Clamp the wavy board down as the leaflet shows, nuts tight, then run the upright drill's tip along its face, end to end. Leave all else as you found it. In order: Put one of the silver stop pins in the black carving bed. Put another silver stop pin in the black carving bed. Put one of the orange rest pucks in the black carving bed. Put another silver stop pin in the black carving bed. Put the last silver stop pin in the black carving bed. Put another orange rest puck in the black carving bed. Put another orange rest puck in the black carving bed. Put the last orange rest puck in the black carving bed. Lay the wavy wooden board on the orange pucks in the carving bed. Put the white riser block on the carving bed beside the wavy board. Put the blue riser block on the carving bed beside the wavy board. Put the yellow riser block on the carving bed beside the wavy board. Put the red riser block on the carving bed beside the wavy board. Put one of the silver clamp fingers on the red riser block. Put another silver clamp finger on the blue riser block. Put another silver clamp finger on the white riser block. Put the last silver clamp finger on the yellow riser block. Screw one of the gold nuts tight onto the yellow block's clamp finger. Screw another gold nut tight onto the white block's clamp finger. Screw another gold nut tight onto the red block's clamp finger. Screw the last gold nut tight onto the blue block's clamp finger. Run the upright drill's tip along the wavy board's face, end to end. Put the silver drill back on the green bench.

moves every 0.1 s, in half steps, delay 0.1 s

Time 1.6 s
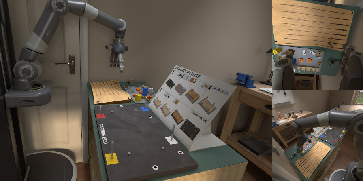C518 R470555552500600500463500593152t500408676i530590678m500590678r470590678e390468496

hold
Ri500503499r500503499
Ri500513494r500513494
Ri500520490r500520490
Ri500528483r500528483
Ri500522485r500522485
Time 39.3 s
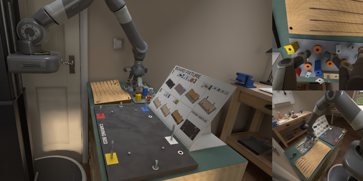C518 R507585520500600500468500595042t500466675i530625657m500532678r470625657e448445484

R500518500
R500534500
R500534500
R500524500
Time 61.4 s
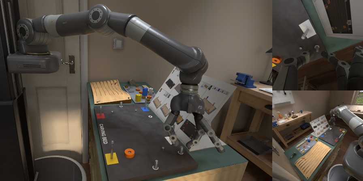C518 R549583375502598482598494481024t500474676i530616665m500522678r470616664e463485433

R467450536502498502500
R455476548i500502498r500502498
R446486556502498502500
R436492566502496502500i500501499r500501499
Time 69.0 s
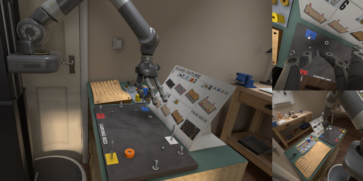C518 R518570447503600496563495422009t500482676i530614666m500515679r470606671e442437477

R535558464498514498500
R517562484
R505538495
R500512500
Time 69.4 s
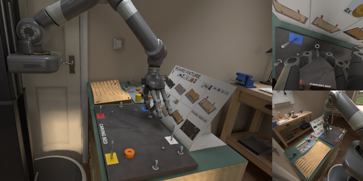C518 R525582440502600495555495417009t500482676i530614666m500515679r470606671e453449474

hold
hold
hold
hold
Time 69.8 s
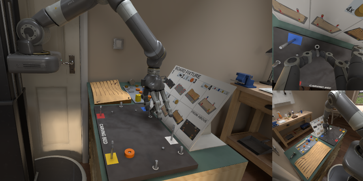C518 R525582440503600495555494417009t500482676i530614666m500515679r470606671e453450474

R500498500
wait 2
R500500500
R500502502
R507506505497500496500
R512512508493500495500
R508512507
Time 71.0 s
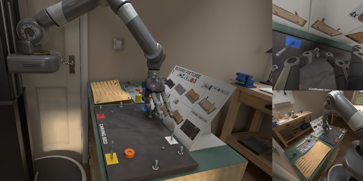C518 R526585442505600492555490417009t500482676i530614666m500515679r470606671e454452477

R500512500
R500512498
R500512500
hold
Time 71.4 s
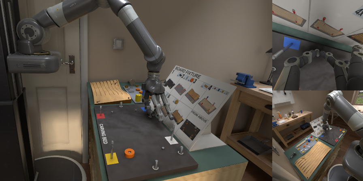C518 R526588442505600492555490417009t500482676i530614666m500515679r470606671e455453476

hold
Rt500504499m500491496
hold
hold
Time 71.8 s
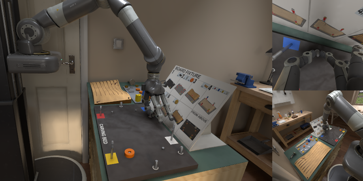C518 R526589442505600492555490417009t500482676i530614666m500515679r470606671e456454476

Rt500502499m500495498
Rt500501500m500500501
Rt500498500m500502500
Rt500497500m500503500
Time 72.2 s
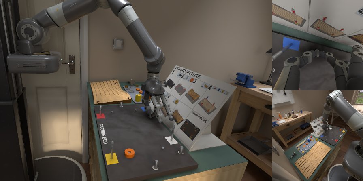C518 R526589442505600492555490417010t500482676i530614666m500515679r470606671e456454476

Rt500495500m500503499
Rt500493500i500503498m500505499r500505497
Rt500493501i500506495m500503500r500512492
Rt500493501i500507494m500502500r500514491
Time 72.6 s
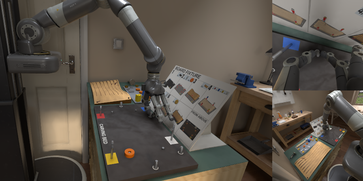C518 R526589442505600492555490417016t500480675i530615665m500519679r470606670e456454476

Rt500494501i500505496r500512491
Ri500505496m500499499r500508494
Rt500495501i500505496r500505496
Ri500505496r500503497
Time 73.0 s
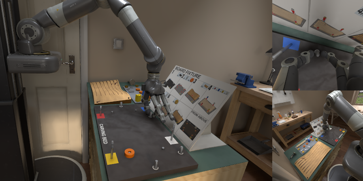C518 R526589442505600492555490417021t500476675i530620661m500521678r470621660e456454476

R498486500t500485501m500510500
R498460500t500481501m500512501r500501499
R500426502t500490500m500510500r500505496
R499400506t500499500m500505500r500505496
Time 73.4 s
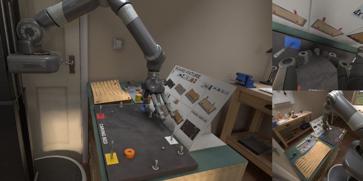C518 R526587442505600492555491417032t500469676i530624658m500524678r470621661e454451477

R497406533500506500500t500504500r500503497
R492438577500516502500
R486470611501522504500
R485490624503526504500r500503497
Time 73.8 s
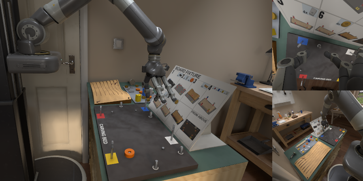C518 R525567450505600492550491414044t500464676i530624657m500532678r470623658e445441482

R483498626503526504500
R483500624502524502500
R484502628504524501500
R483502626504524501500r500503497
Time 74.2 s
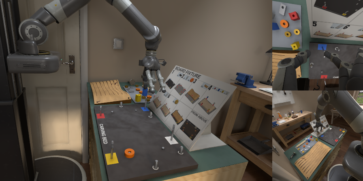C518 R522565474502600493535493407043t500465676i530624657m500532678r470623659e439441497

R485500624502524502500
R485500626504524501500
R483500626504524501500
R483500624504526501500
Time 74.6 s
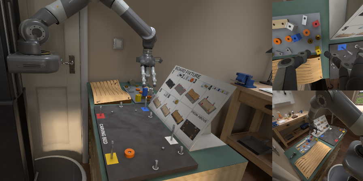C518 R518565505501600495514495401043t500465676i530624657m500532678r470622659e434443510

R483500624504526499500
R483500626504524499500
R484508620504524499500
R486522611504526499500
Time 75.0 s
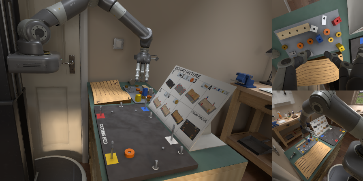C518 R514565533500600498494498400043t500465676i530624657m500532678r470622659e429448522

R490544588504520499500
R491566557
R496576527
R500572508
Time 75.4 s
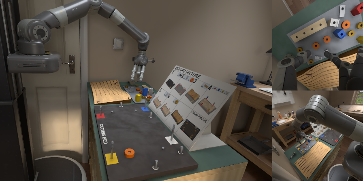C518 R511575552500600499480499402043t500465676i530624657m500532678r470622659e428458531

R502552500
R500524498
hold
hold
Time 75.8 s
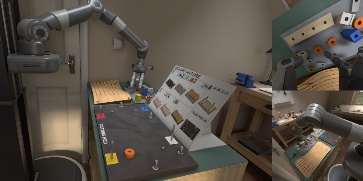C518 R511586554500600500481500402043t500465676i530624657m500532678r470622659e430464533

hold
hold
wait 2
R502516498
R502530498
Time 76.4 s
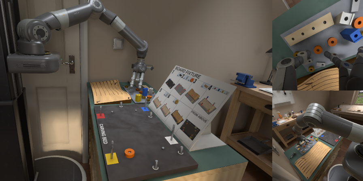C518 R511586554500600500481500402043t500465676i530624657m500532678r470622659e430464533

R502532498
R500522500t500505500m500496500r500503498
R498512500t500506500m500495500
Rm500495500
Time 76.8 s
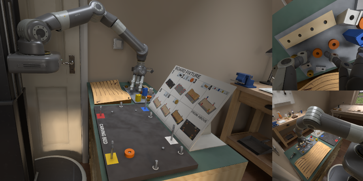C518 R511592553500600500481500402042t500466676i530624657m500531678r470623659e432468533

Rt500506500m500495500
R500504498t500502500m500498500
Rt500505499i500497503m500494499r500496504
Rt500505498i500493506m500494498r500493506
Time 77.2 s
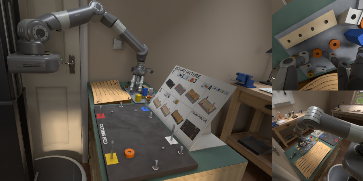C518 R511592554500600500481500402031t500471676i530624657m500526678r470624657e432468533

Ri500493506r500493506
R500500498t500505499i500494505r500493506
R500486498i500494504r500492506
R500466500r500494504
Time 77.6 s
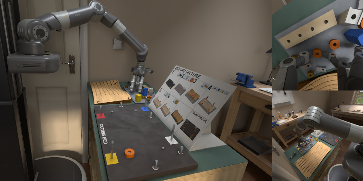C518 R511592553500600500481500402028t500472675i530618663m500524677r470618663e432468533

R500436500i500496503m500495499r500498502
R499412496500502500500i500494504r500497502
R503400475500504500500
R507408447500508502500i500496502r500498501
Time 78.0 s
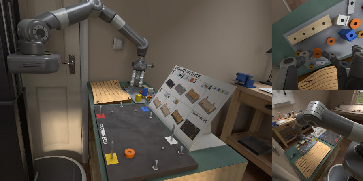C518 R511579553500600500480500402028t500473676i530612667m500524678r470612667e428460531

R510440412498514502500i500497501r500498501
R513476387498520502500i500497501r500498501
R515496376500522500500
R515500376500522500500r500497502
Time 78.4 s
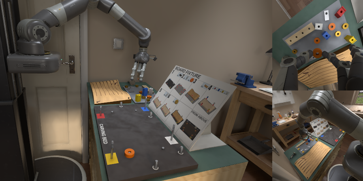C518 R513566536500600500470500405028t500473676i530606670m500524678r470609669e427449524

R513500377498522500500
R513500377498522500500
R516500378500522500500
R515498376500522500500
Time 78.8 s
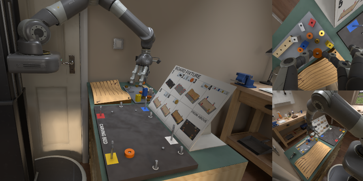C518 R516566512500600500456500410028t500473676i530605671m500524678r470606671e432446515

R513500377498520500500
R514500379498520500500
R514500379500522500500
R515500376500522500500
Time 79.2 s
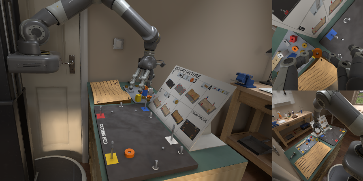C518 R519566485500600500442500418028t500473676i530605671m500524678r470606671e439445505

R515500376498522500500
R514500379500522500500
R514500381500520500500
R513500377500520500500
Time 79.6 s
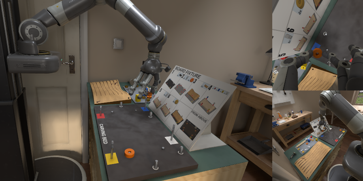C518 R523566455500600500428500431028t500473676i530605671m500524678r470606671e447448494

R513498377500522498500
R514500379500522498500
R514498379498522498500
R514500379498522500500
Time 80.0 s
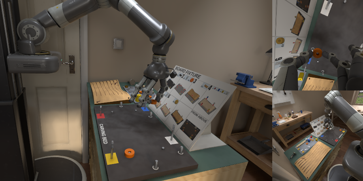C518 R526566427500600500418500443028t500473676i530605671m500524678r470606671e455453480

R514500379500520500500
R514502379500520498500
R514512383500524498500
R513526395500524498500
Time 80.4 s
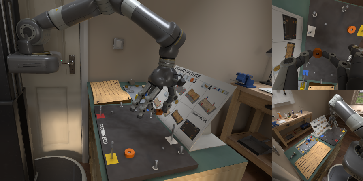C518 R529566401499600500410499457028t500473676i530605671m500524678r470606671e461462463

R508550423500514498500
R506566452
R504570479
R501564496
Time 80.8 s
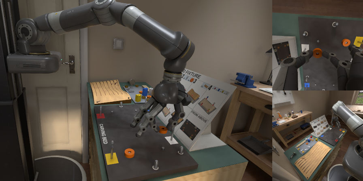C518 R531576383499600500405499468028t500473676i530605671m500524678r470606671e465476448

R500538502
hold
hold
hold
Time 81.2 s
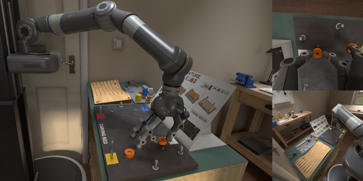C518 R532585382500600500405500468028t500473676i530605671m500524678r470606671e466480447

hold
hold
R500500500
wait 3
R503506485
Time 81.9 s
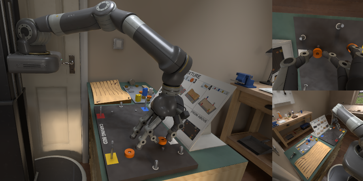C518 R532585382500600500405500468028t500473676i530605671m500524678r470606671e466480447

R506512470
R505516474
R502514491
R500514502
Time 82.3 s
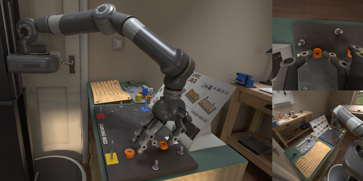C518 R533587377500600500405500468028t500473676i530605671m500524678r470606671e466484443

R500514502
hold
hold
hold
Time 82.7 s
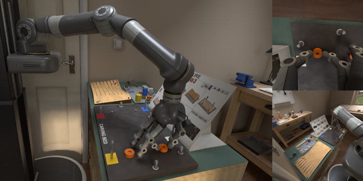C518 R533589377500600500405500468028t500473676i530605671m500525678r470606671e466486442

R500502500
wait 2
Rt500501500m500497499
Rt500501500m500499500
Rt500498500m500502500
Rt500497500m500503500
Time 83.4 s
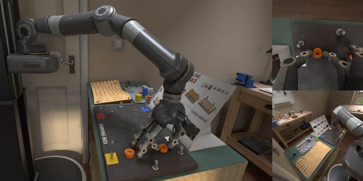C518 R533589377500600500405500468029t500473676i530605671m500525678r470606671e466486442

Rt500495500m500504500
R500500500m500504500
Rt500495500m500504500
Rt500496500
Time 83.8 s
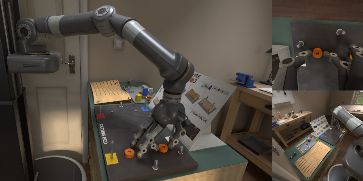C518 R533589377500600500405500468036t500469676i530605671m500529678r470606671e466486442

Rt500497500m500501500
hold
Rt500500501
hold
R500484500t500499500i500510494m500502500r500509494
R500454500t500498500i500514491r500514490
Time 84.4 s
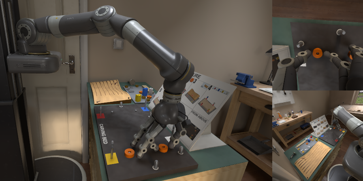C518 R533589377500600500405500468040t500467676i530605671m500530678r470606671e466486442

R499420504t500499500i500515490r500514490e495460515
R499396513i500510492r500511492
R496406540500498500500i500506495r500506495
R494436579500490502500i500504497r500503497
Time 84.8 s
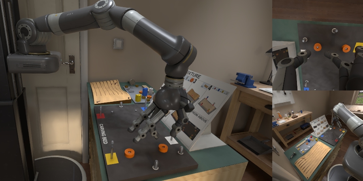C518 R533577378500600500405500468043t500466676i530619662m500532678r470620661e465477445

R490468610500484502500r500502498
R491488622500482502500i500501499r500503497
R489498625500482502500r500504496
R489502623500482502500
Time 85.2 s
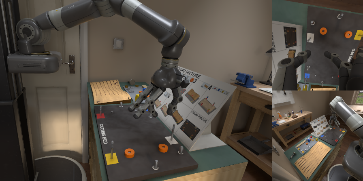C518 R531565400501600500409501458043t500466676i530624657m500532678r470622660e461463463

R489500623500482502500
R489500623500484502500
R489500623500484502500r500505496
R489500623500484502500
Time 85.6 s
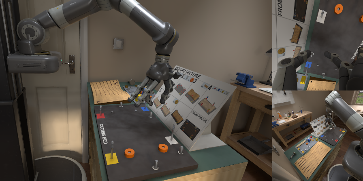C518 R529565423501600500415500448043t500466676i530624657m500532678r470622660e456455480

R488500621500484502500r500503497
R488500621500482502500
R488500621500482502500
R488500621502484500500
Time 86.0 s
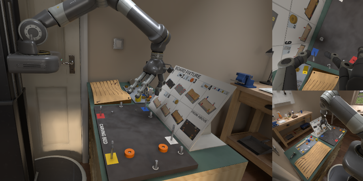C518 R526565453500600499423500436043t500466676i530624657m500532678r470625656e448450495

R488500621502484500500
R489500623500482502500
R491500622500482502500
R490500620500484500500
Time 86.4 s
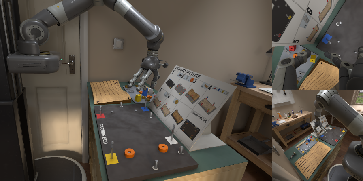C518 R523565477500600500431500428043t500466676i530624657m500532678r470625656e441448506

R488500621500484500500
R488500621500482500500
R488500621502482500500
R490500620502484500500
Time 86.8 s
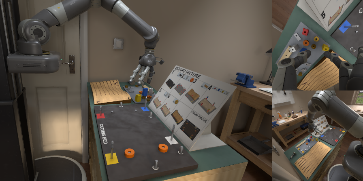C518 R521565507500600499442500418043t500466676i530624657m500532678r470625656e434449516

R491510612500484500500
R491528602500484500500
R492550579502486500500
R496568548
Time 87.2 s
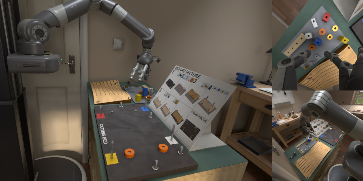C518 R518566530500600499452499412043t500466676i530624657m500532678r470625656e430454525

R499574523
R501570506
R500550500
R500522498
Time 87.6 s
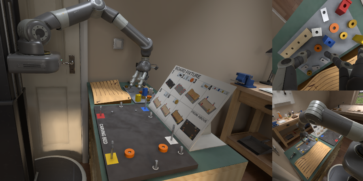C518 R518583539500600500456500410043t500466676i530624657m500532678r470625656e434463529

R500504498500500500500
hold
hold
hold
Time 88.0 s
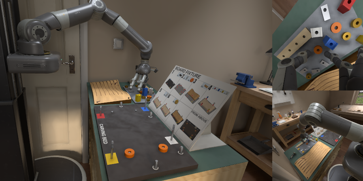C518 R517586539500600500456500410043t500466676i530624657m500532678r470625656e434465529

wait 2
R500516498
R499530496
R500532498
R500524500t500505500m500496500
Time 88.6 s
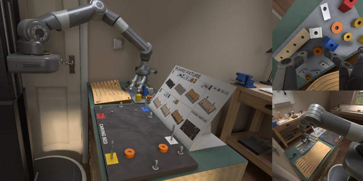C518 R517589539500600500456500410043t500466676i530624657m500532678r470625656e435466529

R500514500
Rt500505500m500496500
Rt500505500m500496500
Rt500506500m500496500
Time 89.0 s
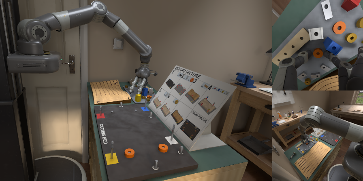C518 R518592539500600500456500410037t500469676i530624657m500529678r470625656e436468530

Rm500496500
Rt500503499i500499501m500497499r500498502
Rt500505498i500494505m500494498r500493506
R498500498i500493506
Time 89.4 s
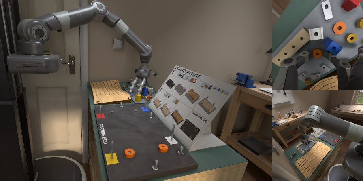C518 R518592539500600501456501410030t500472676i530624657m500525678r470625657e436468530

R498486498t500505499i500492506m500495499r500492506
R497468496i500492506r500492506
R481448488i500492506r500492506
R462442473i500493505r500492505e461442498
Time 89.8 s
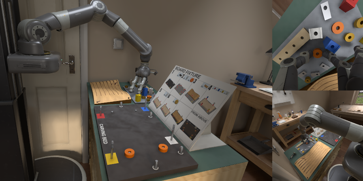C518 R517589539500600500456500410028t500473676i530615664m500525678r470616664e435466529

R435460450t500503499i500493505r500493504
R414486430500496500500
R420500408498490500500i500496502r500497502
R437500393498484502500
